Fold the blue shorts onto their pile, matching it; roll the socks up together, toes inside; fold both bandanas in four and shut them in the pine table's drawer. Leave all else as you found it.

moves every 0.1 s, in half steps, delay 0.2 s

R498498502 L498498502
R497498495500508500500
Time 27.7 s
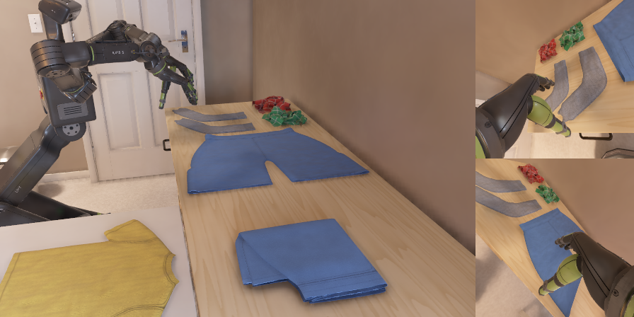C525 R439609605500600500586500551096t515488623i521606624m504606625r487607622l472604602e362555541 L428615696500600500414500449096t515512623i521394624m504394625r487393622l472396602e356562743

R497498485500522500500
R496496479500530500500
R496496479500534500500e477474514
R496498479500534500500e484488507
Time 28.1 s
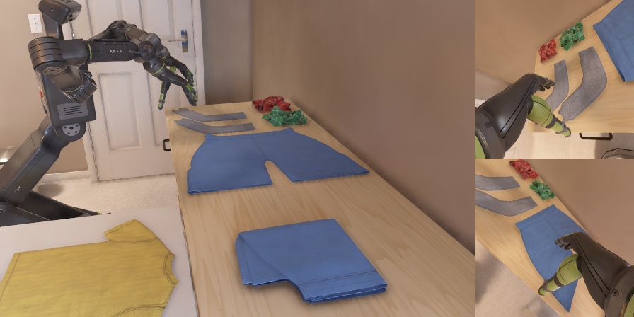C525 R439609602500600500591500542096t515488623i521606624m504606625r487607622l472604602e360553542 L428615696500600500414500449096t515512623i521394624m504394625r487393622l472396602e356562743

R497498477498534500500e490500498
R497498475498532500500e493506494
R497498477500532498500e492500498
R496498479500534500500e494496501
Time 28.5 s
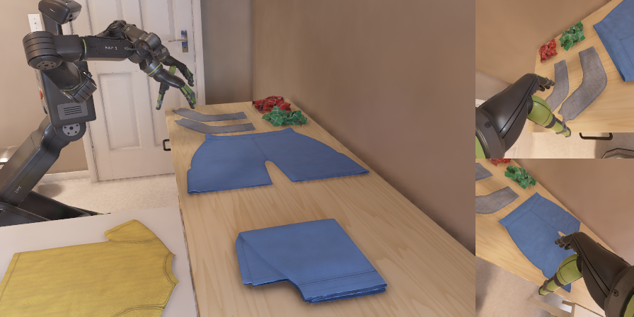C525 R438609597500600500598500518096t515488623i521606624m504606625r487607622l472604602e356550543 L428614696500600500414500449096t515512623i521394624m504394625r487393622l472396602e356562743

R496496479500534500500e500502498
R496498479498532500500e502502498
R497496477498532500500e502500500
R495496476500534500500e507508497
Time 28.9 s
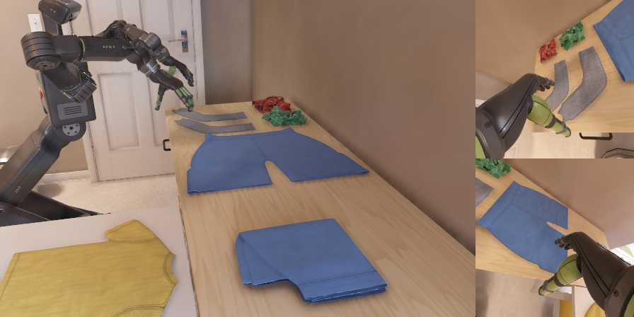C525 R438609592500600501600500494096t515488623i521606624m504606625r487607622l472604602e355550543 L428614696500600500414500449096t515512623i521394624m504394625r487393622l472396602e356562743

R496496479500534500500e507504497
R496498479500532500500
R497498477498532500500
R496496479498532500500e509490506
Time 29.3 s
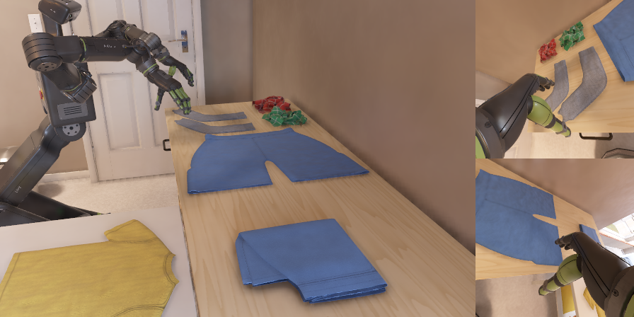C525 R437609586500600501594500467096t515488623i521606624m504606625r487607622l472604602e356550543 L428615696500600500414500449096t515512623i521394624m504394625r487393622l472396602e356562743

R496496479500532500500e515506497
R497498477500534500500e515508495
R497498477500534500500
R496498479500532500500
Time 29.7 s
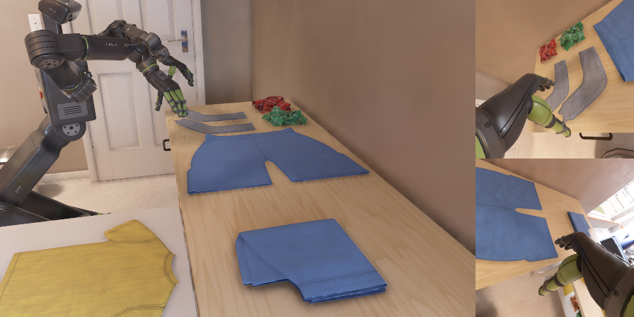C525 R437608582500600500585500447096t515488623i521606624m504606625r487607622l472604602e358549544 L428614697500600500414500449096t515512623i521394624m504394625r487393622l472396602e356562743

R496496479500532500500
R496496479500534500500
R496498479498532500500
R497498483498524500500
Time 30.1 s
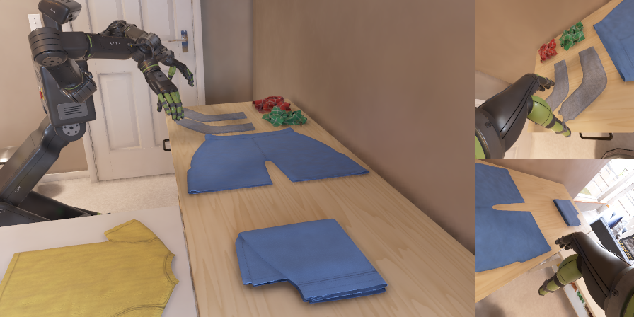C525 R437608577500600500569500428096t515488623i521606624m504606625r487607622l472604602e360548545 L428614696500600500414500449096t515512623i521394624m504394625r487393622l472396602e356562743

hold
hold
hold
hold
